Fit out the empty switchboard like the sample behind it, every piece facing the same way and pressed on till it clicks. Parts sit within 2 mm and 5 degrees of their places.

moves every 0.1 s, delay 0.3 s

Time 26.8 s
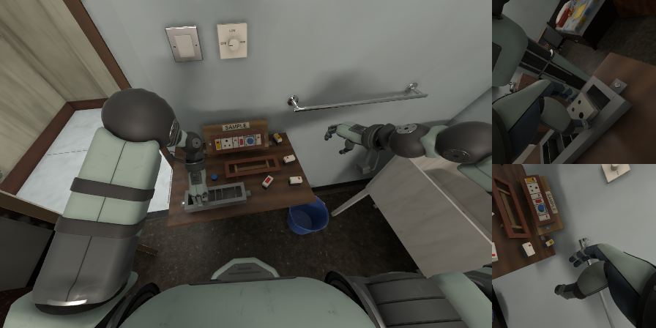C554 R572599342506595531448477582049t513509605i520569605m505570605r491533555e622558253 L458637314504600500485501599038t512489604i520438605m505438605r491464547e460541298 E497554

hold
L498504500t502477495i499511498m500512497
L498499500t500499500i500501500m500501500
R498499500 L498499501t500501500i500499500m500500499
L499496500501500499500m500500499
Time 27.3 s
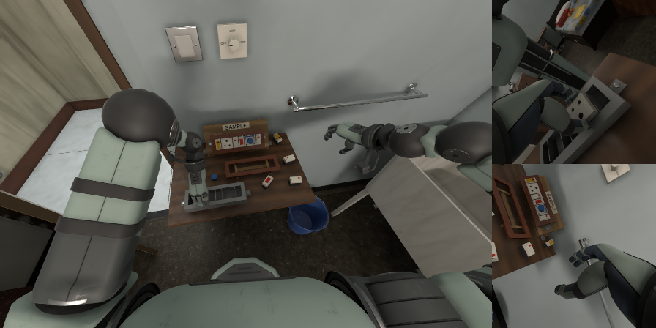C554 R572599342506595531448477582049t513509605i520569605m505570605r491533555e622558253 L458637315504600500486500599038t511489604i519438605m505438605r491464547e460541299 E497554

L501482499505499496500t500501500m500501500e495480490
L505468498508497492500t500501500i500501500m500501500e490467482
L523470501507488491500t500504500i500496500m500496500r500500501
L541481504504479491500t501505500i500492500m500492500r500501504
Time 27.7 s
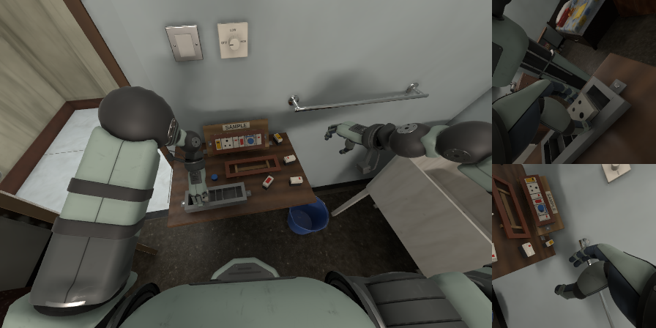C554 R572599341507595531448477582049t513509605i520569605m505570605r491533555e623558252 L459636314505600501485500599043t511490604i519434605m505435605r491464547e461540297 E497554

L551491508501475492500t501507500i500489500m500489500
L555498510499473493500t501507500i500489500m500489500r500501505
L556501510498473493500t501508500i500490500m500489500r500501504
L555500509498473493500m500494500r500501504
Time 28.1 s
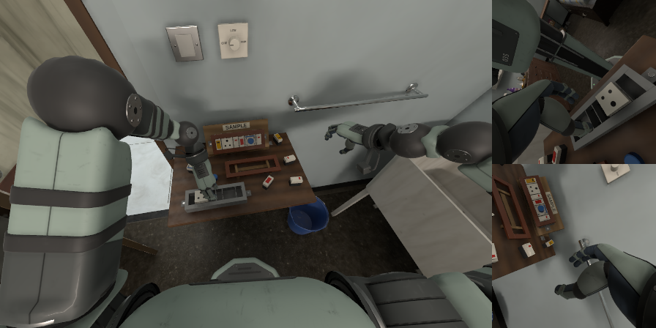C554 R572599341506595531448477582049t513509605i520569605m505570605r491533555e623559252 L472625316516598512463494593051t512494604i519430605m505430605r491465550e455528291 E497554

L555500508498473492500i500498500
L555501508498473492500
L555502509497473492500
L555502509497473491500
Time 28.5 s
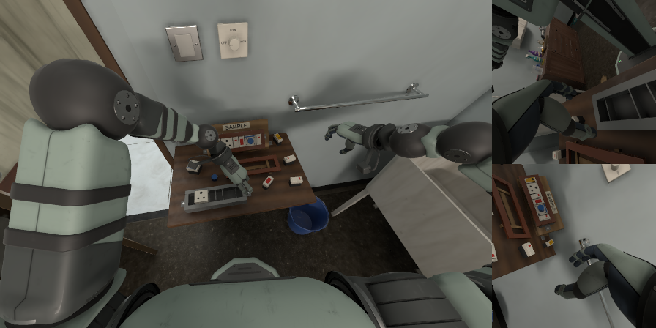C554 R572599341506595531448477582049t513509605i520569605m505570605r491533555e623559252 L497625321520597516429503571071t513503604i519419606m505419605r491466555e454529292 E497554

L556501509497473491500t500499500e508511506
L555501508497474491500e505514508
L550501508497476492500e508516508
L544501507497479493500e511517507
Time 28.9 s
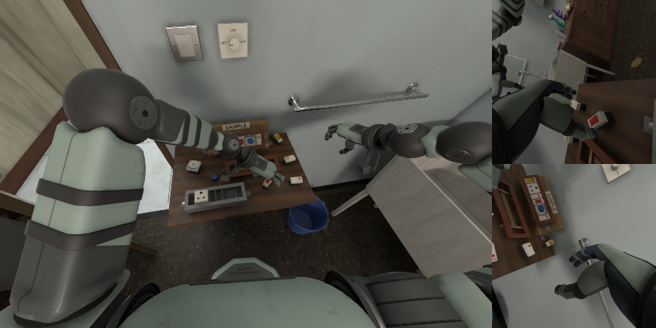C554 R572599341506595531448477582049t513509605i520569605m505570605r491533555e623559252 L525625325525595521407518532071t513503604i519419606m505419605r491466555e459533294 E497554

L531500504498485494500e508514506
L518500502499491496500e505510504
L508500500500495498500e503506502
L503500499
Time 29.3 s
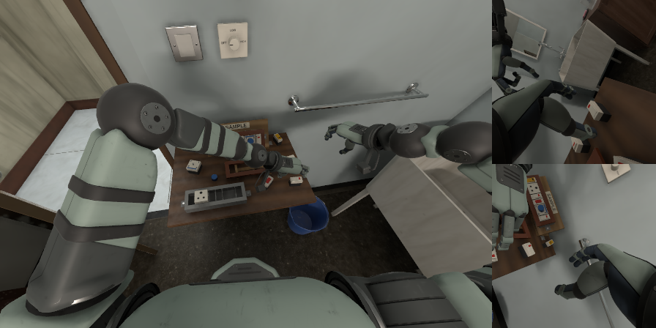C554 R572599341506595531448477582049t513509605i520569605m505570605r491534555e623558252 L544625329528593524404529502071t513502604i519419606m505419605r491466555e462539297 E497554

L500500499
hold
hold
L502504502495500505500t500496500i501502500m500503500e503507503
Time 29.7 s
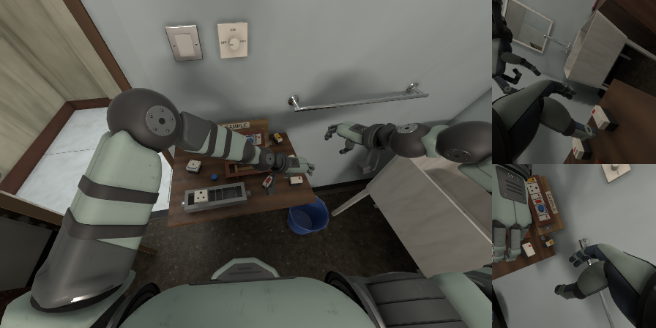C554 R572599341506595531448477582049t513509605i520569605m505570605r491533555e623558252 L547625329529592525405530497071t513502604i519419606m505419605r491466555e463540297 E497554

L504508504491500510500t500495500i501504500m500505500e505511504
L505510505488499513500t500495500i500504500e508516505
L505512505487499514500t500495500i500504500m501505500e513519504
L504515505488500513500t500495500i500504500m501505500e517523504
L503517504491500510500t500495500i500504500m500505500e517525504
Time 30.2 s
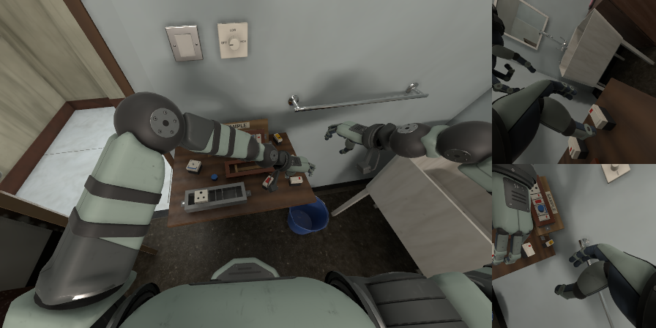C554 R572599341507595531448477582049t513509605i520569605m505570605r491533555e623558252 L548628331519597517402520495063t513498604i520422606m505422605r491466555e465544298 E497554

L502516501495500506500t500495500i500504500m500505500e512520502
L500512499t500495500i500504500m500505500
L499507499t500496500i500504500m500505500
L499503499t500496500i500504500m500505500
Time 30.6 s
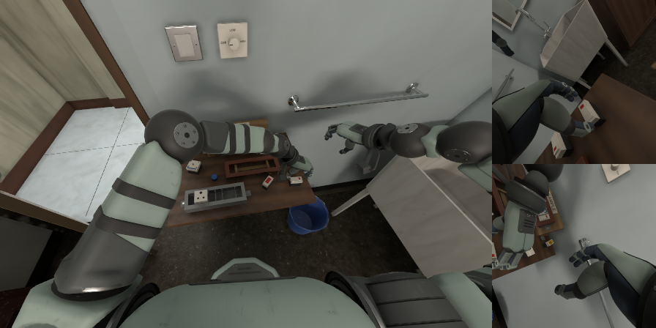C554 R572599341506595531448477582049t513509605i520569605m505570605r491533555e622558252 L549634332503600502400503492054t513494604i520426606m506427605r491466555e469552300 E497554

L499501499t500496500i500504500m500505500
Lt500501500i500505500m500501500
Li500505500
Lt499500500i500501500m500501500
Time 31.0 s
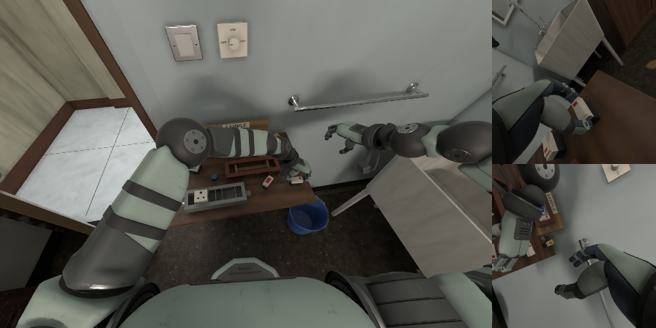C554 R571599341506595531448477582049t513509605i520569605m505570605r491533555e623558252 L549638333501600500400501493044t513489604i520432606m505433605r491466555e471555300 E497554

Lt500491499i500502499m500504499r500500499
Lt501482498i499505499m500508498r500500497
Lt502478496i499509498m500510497
hold
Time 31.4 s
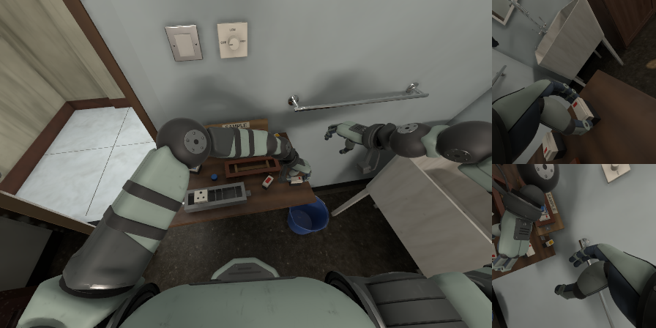C554 R571599341506595531448477582049t513509605i520569605m505570605r491533555e623558252 L549638333501600500400501493042t513489604i520434605m505434605r491466555e471555300 E497554

Lt501479496i499511499m499512497r500500498
Lr500500498
Lr500500498
hold
L499496499m500511497r500499498
L498481499502499498500
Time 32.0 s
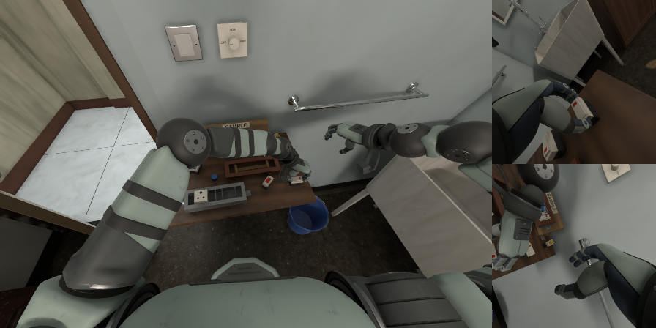C554 R572599341506595531448477582049t513509605i520569605m505570605r491533555e623558252 L549638333501600500400501493040t513487605i520435605m505435605r491466552e471555300 E497554

L496466498505498496500
L490462496511493490500r500499498
L482467493515487485500
L473480491513481484500
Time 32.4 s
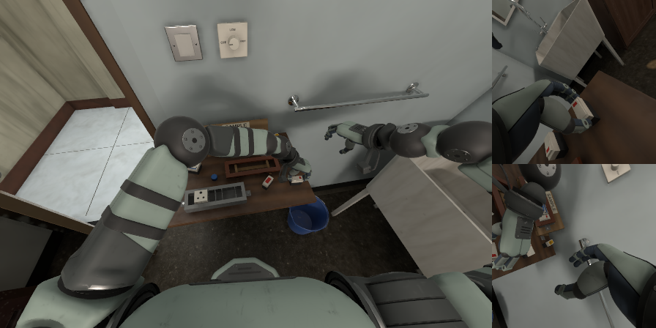C554 R571599341506595531448477582049t513509605i520569605m505570605r491533555e622558252 L549633333503600503400503492040t513487605i520435606m505435605r491465549e468549299 E497554

L467493491508476485500
L465499491501473488500e472496502
L463500491495471491500
L462500490493470491500
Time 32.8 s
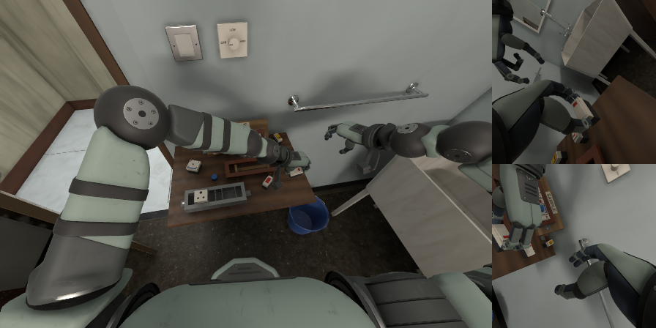C554 R572599341506595531448477582049t513509605i520569605m505570605r491533555e623558252 L541622331520595523408526472040t513487605i520435606m505435605r491464547e453538298 E497554

L462500490493469492500
L462499490493470492500
L462499491493470492500
L462499491492470493500
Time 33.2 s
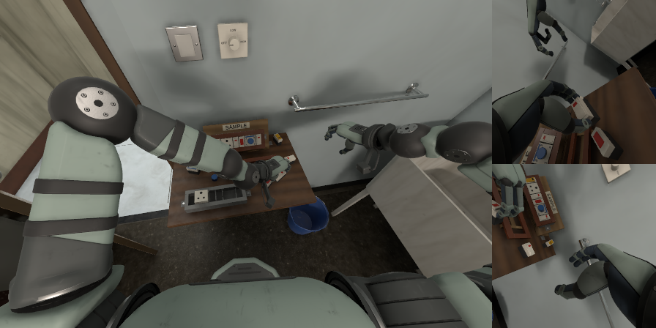C554 R572599341506595531448477582049t513509605i520569605m505570605r491533555e623559252 L527622328523594526429535438040t513487605i520435606m505435605r491464547e447536297 E497554

L464499492491470496500
L469498494487473503500
L473498496482476509500
L475500497481478511500
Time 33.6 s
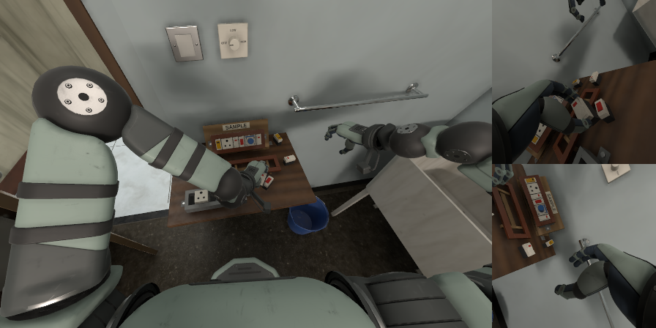C554 R572599341506595531448477582049t513509605i520569605m505570605r491533555e623559252 L511622324523594525468532411040t513487605i520435606m505435605r491464547e451532294 E497554

L477502496485480510500
L484506496491486506500
L490508496496492503500
L495508497499496501500
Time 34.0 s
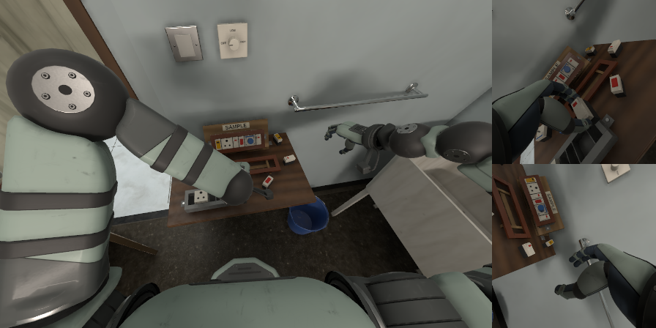C554 R572599341506595531448477582049t513509605i520569605m505570605r491533555e623558252 L498622322507599508502508400040t513487605i520435606m505435605r491464547e454526290 E497554

L498506498
L499504499
L499502499
L499501499
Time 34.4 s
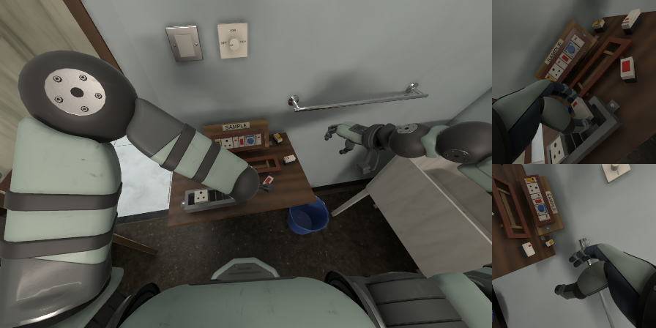C554 R572599341506595531448477582049t513509605i520569605m505570605r491533555e623558252 L493625320501600500516500401040t513487605i520435606m505435605r491464547e456527290 E497554

L499501499
L499501499
hold
hold
